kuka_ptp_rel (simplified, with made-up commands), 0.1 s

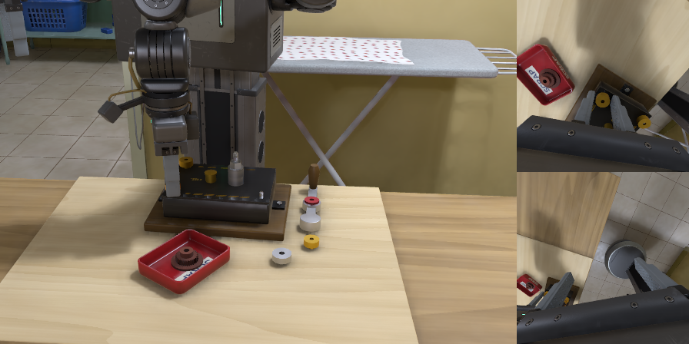R joints 144 23 -126 114 -59 40 -136, 457 -192 1138, 1 1 -100, -73 -68 -1, 110. L joints 109 13 -114 87 -71 19 100, 568 129 961, 0 0 -100, -90 -44 -1, 30. Torso joints 710. Base. Camera 1326 458 1390, -87 -22 -45, -25 97 1

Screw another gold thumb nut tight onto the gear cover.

R: PTP_REL {A1 -0.07, A2 0.00, A3 -0.02, A4 0.01, A5 0.03, A6 -0.07, A7 0.01}
L: PTP_REL {A1 -0.47, A2 0.09, A3 0.75, A4 -0.29, A5 -0.75, A6 -0.40, A7 5.89}
L: GRIP(0.1)
